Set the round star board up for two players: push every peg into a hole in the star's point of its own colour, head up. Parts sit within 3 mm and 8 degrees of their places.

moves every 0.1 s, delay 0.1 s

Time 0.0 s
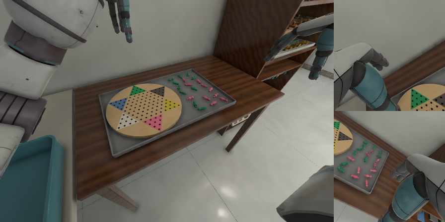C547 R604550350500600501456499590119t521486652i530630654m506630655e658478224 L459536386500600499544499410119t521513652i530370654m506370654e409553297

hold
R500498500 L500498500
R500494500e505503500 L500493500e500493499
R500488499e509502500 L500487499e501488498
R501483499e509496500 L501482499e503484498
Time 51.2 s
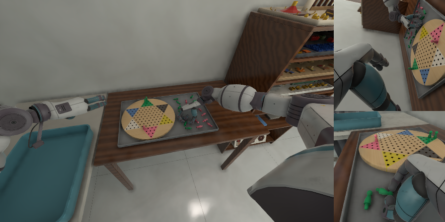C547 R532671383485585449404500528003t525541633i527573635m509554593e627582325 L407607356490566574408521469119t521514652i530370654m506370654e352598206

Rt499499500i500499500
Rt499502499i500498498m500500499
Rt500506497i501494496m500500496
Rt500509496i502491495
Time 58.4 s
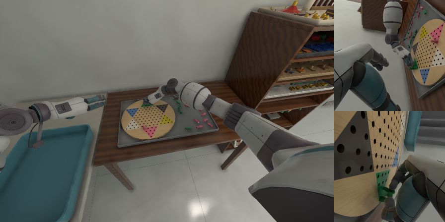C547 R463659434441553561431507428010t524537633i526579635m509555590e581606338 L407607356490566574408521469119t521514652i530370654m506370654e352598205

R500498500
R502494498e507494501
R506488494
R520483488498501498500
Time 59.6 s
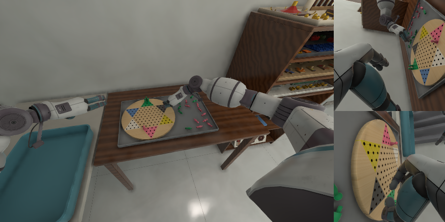C547 R505652412456573551425501434009t524537633i526579635m509554593e621589327 L407607356490566574408522469119t521514652i530370654m506370654e352598205

R558501471492503494500e539471477
R557500472492503495500e537468476
R557500471492504495500
R556504471491505494500
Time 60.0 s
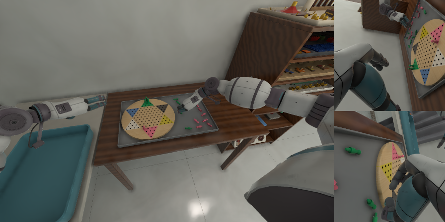C547 R527652401463581546422501437009t524537633i526579635m509554593e638576317 L406607356490566574407522469119t521514652i530370654m506370654e352598206

R554509473490505493500
R542515479491505493500
R523521489495503495500
R508519497
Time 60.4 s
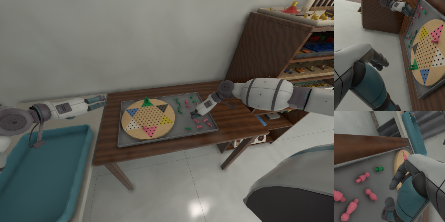C547 R550657388475589537417501444009t524537633i526579635m509554593e648564309 L406608356490566574407521469119t521514652i530370654m506370654e352598206

R502510500499500499500
hold
hold
hold
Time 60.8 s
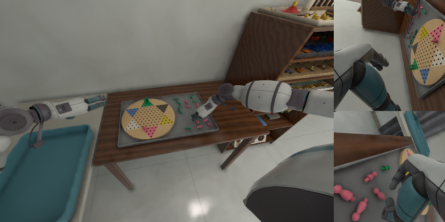C547 R551661388477590536417501444009t524537633i526579635m509554593e648565308 L407608356490566574408521469119t521514652i530370654m506370654e352598205

R502509493
R505518488
R504519490499500501500
R502515496
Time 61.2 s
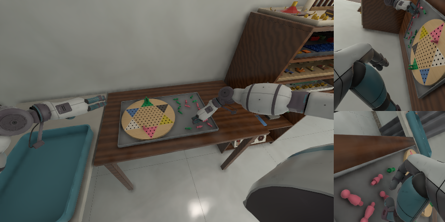C547 R552666385477590536417501444009t524537633i526579635m509554593e649565308 L407608356490566574408521469119t521514652i530370654m506370654e352598206

R500511500500500500500
R500508500
R500505500
hold
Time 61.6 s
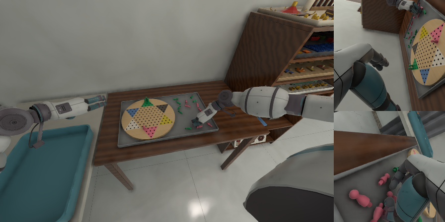C547 R552670384476590536417500444009t524537633i526579635m509554593e648568308 L407608356490566574408521469119t521514652i530370654m506370654e352598205

hold
hold
hold
Rt500504500i500497501
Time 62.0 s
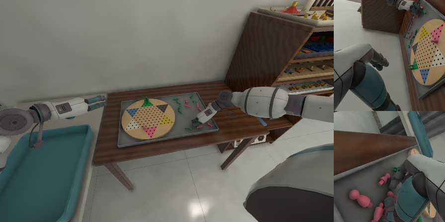C547 R552670384476590536417500444009t524537633i526579635m509554593e648568308 L407608356490566574408521469119t521514652i530370654m506370654e352598206

R501502501t500505500i500496501
Ri500496501
R501502501t500503500i501495501
Rt500503500i501495500
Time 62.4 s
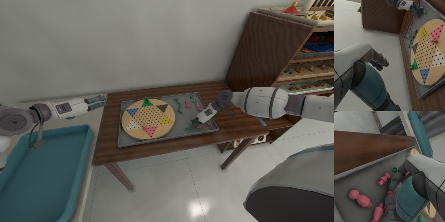C547 R552670385476590536417500444003t524542634i526576635m509554593e648568308 L407608356490566574408521469119t521514652i530370654m506370654e352598206

Ri501495500
Rt500499499i500499500
Rt500503498i500497499m500500498
Rt501507496i501493497m500499496
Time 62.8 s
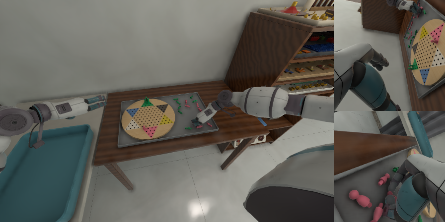C547 R552670385476590536417500444001t524542633i527572635m509554593e648568308 L407608356490566574408521469119t521514652i530370654m506370654e352598206

Rt502510496i502491496
R501494500m500500496
R500483500t501508497m500500496
R496464500498502501500t501507497i501493497m500500496e506479499
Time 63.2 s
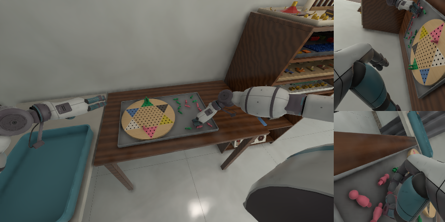C547 R552668384476590536417500444000t524544633i528571635m509554588e648568308 L407608356490566574408521469119t521514652i530370654m506370654e352598205

R490448499495505501500t501504498i500496498m500500496
R476448497486512503500t501503499m500500496
R458462495476521506500t501505498i500495498m500500496
R444480494470525507500t501506497i501494497m500500497
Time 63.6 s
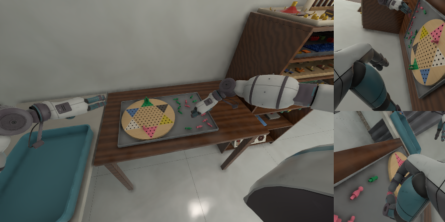C547 R545649383477594526411490456000t524544633i527571635m509554583e650560308 L407607356490566574408521469119t521514652i530370654m506370654e352598206

R437493494468525507500t501507497i501493497m500501497
R434501492468524507500t501508496i501492496e473531522
R435502491468523507500t502509496i502491496m500502498e472529521
R435501491467521507500e470529520
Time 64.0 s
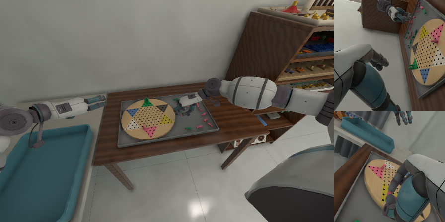C547 R518646378471595489404471501000t524544633i527571635m509555579e641571315 L407608356490566574408521468119t521514652i530370654m506370654e352598205

R435502490467520506500t502510496e468530519
R435503490466519506500i501491495e467529518
R436504490465518506500e466528516
R441505491464517506500e467528513
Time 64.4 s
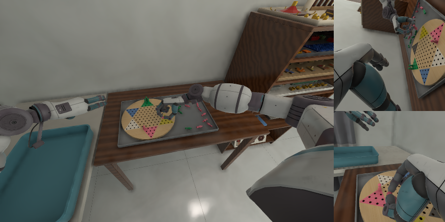C547 R490645373455577455413474543000t525544633i527570635m509556578e628583324 L407607356490566574408521468119t521514652i530370654m506370654e352598206

R447506491462517505500
R462511492468514504500
R480513496480509503500
R493512498490505502500
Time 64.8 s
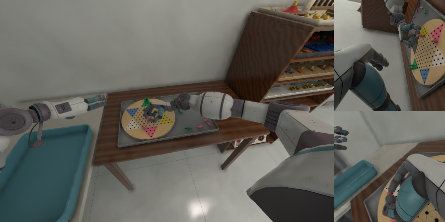C547 R470647369439546435426497567000t525544633i527570635m509556578e615594329 L407607356490566574408521469119t521514652i530370654m506370654e352598205

R498506499t501508496i502492496
Rt500505498i501495498
R500501500i501496498
hold
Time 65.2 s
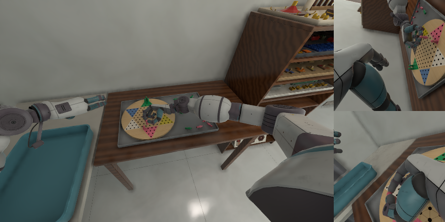C547 R469649369437542435428499569000t524544633i527571635m509556578e613597328 L407607356490566574408521469119t521514652i530370654m506370654e352598206

hold
R501509500
R501517499499500500500
R501520499
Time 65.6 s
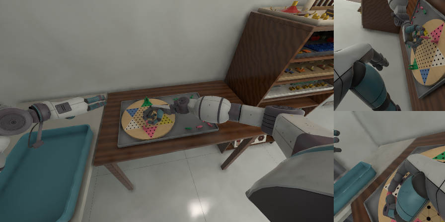C547 R469652369437542435428499569000t524544633i527571635m509556578e613598327 L407607356490566574408521469119t521514652i530370654m506370654e352598206

R500516499
R500511500e496502501
R500505500e498498502
Re499499501
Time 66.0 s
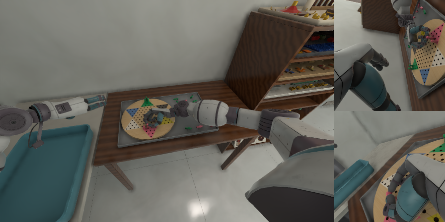C547 R469657369437541434428500569000t524544633i527571635m509556578e611602326 L407607356490566574408521469119t521514652i530370654m506370654e352598206

R500501500500500499500
hold
hold
R500502499
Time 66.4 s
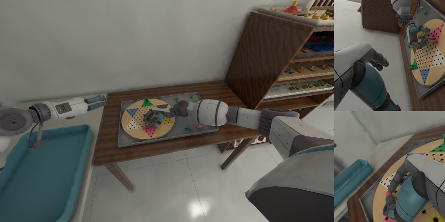C547 R469658369437542434428500569000t524544633i527571635m509556578e611601327 L407607356490566574408521469119t521514652i530370654m506370654e352598206

R500503499
R500504500
hold
hold
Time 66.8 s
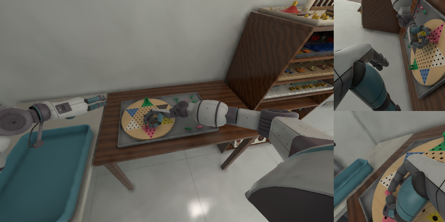C547 R469659369437542434428500569000t524544633i527571635m509556578e610602326 L407607356490566574408521469119t521514652i530370654m506370654e352598206

R500500500
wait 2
R500502500
R500504500
R500505500
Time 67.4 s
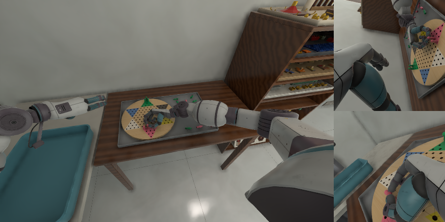C547 R469659369437542434428500569000t524544633i527571635m509556578e610602326 L407607356490566574408521469119t521514652i530370654m506370654e352598206

R500505500
R500504500
hold
hold
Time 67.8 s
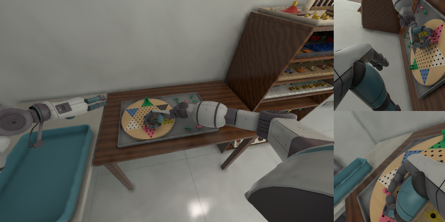C547 R469661369437542434428500569000t524544633i527571635m509556578e609604326 L407607356490566574408521469119t521514652i530370654m506370654e352598206

Rt501503499i500497499
R500501500t500501500i500499500
Rt500499500i500501500
hold
Rt500499500i500501500
